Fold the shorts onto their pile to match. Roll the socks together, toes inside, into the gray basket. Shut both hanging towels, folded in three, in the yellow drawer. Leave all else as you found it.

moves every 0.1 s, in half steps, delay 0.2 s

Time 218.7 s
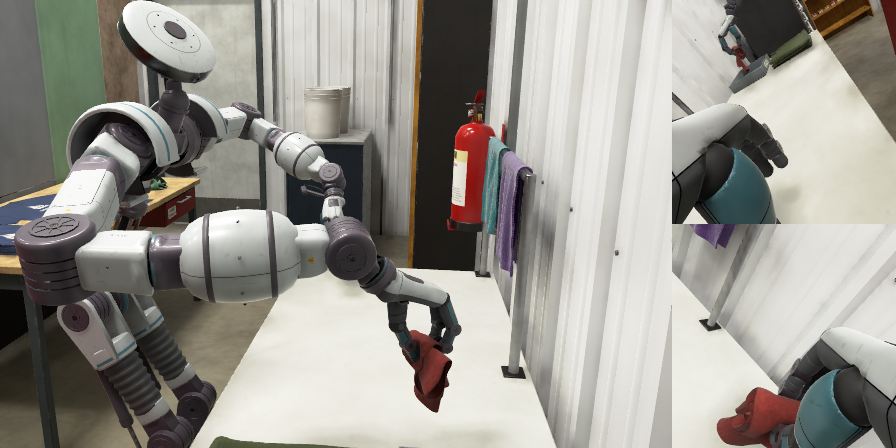C515 R539623490513599504596486525014t520542653i530576654m506578654e394574470 L496645712502598482487518598076t521490653i530394655m506394654e412553809

R502504404499518498500e493490497
R501506405499516498500
R502504406499516498500
R499508410499516498500
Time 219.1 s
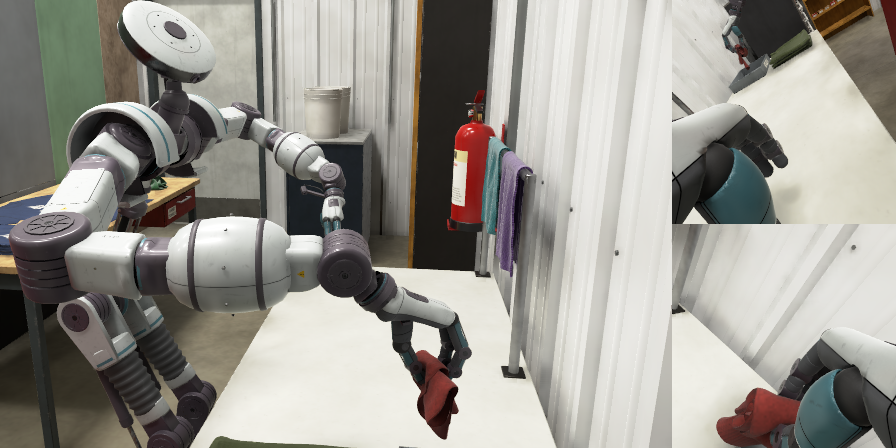C515 R540623471515599502598485513014t520542653i530576654m506578654e393573469 L496645712502598483487518598076t521490653i530394655m506394654e412553809

R500508419499516498500
R500510429499516498500
R500510441499516498500
R502512451499514498500
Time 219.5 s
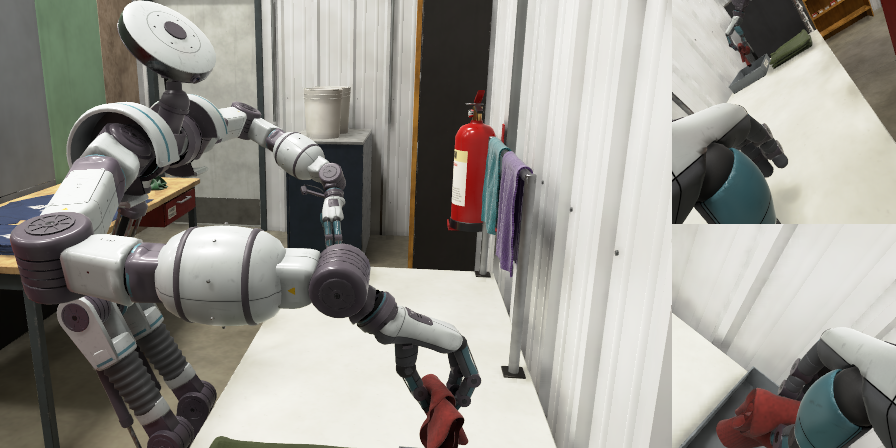C515 R540625454516599501599484502014t519542653i530576654m506578654e393573469 L496645712502598483487518598076t521490653i530394655m506394654e412553809

R502512463499512498500
R503512475499512498500
R502512485499512498500
R502516492497508499500
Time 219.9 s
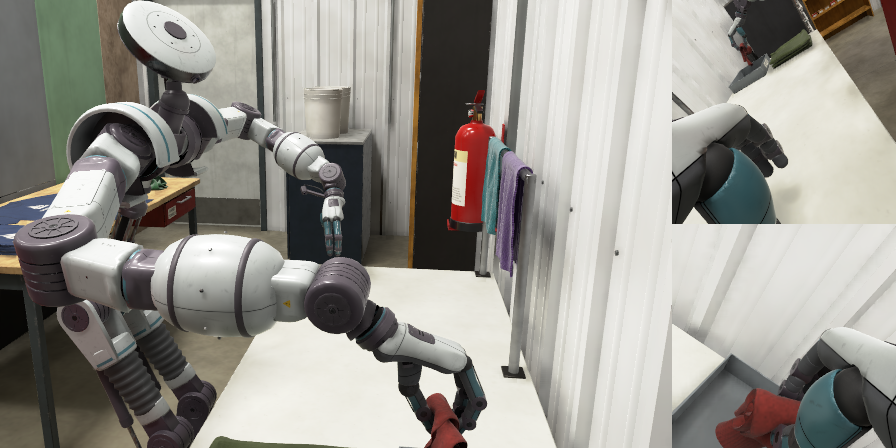C515 R540627444517599500598483493014t519542653i530576654m506578654e394575470 L496645712502598483487518598076t521490653i530394655m506394654e412553809

R502522496497504499500
R504530500
R504540500500502500500e507506503
R502546499
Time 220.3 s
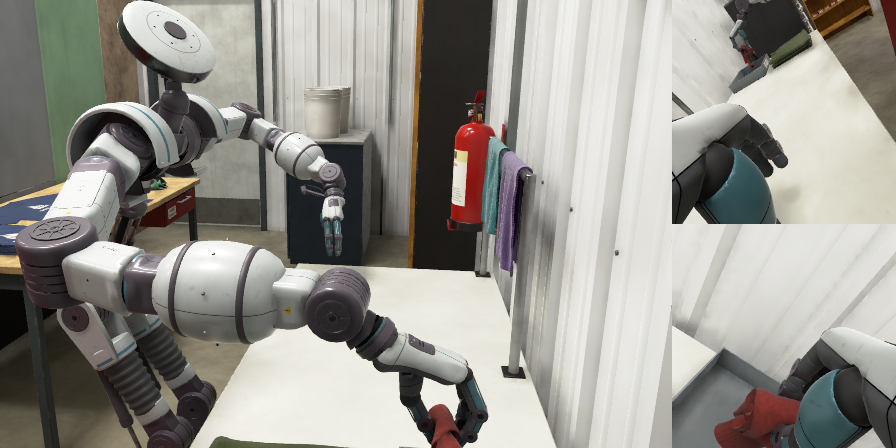C515 R541631443517598498598483488014t519542653i530576654m506578654e394575470 L496645712502598483487518598076t521490653i530394655m506394654e412553809

R502546499
R500544500
R500528500
R500510500
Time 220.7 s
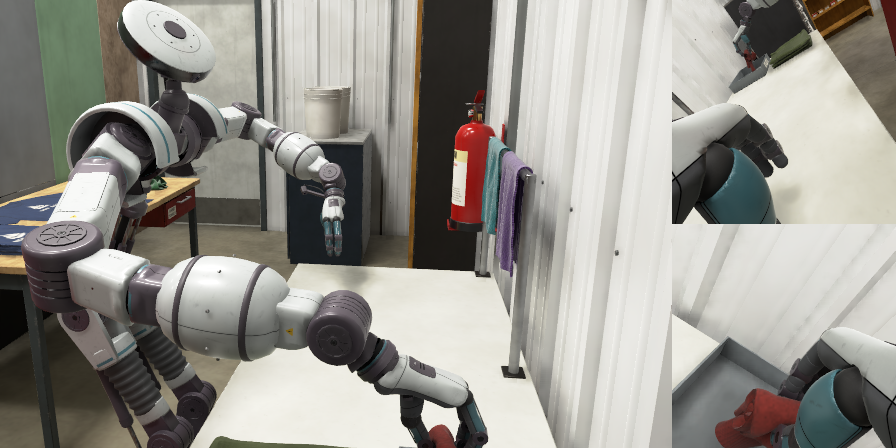C515 R541640443517599498598483488014t519542653i530576654m506578654e396577471 L496645712502598483487518598076t521490653i530394655m506394654e412553809

hold
hold
hold
hold
hold
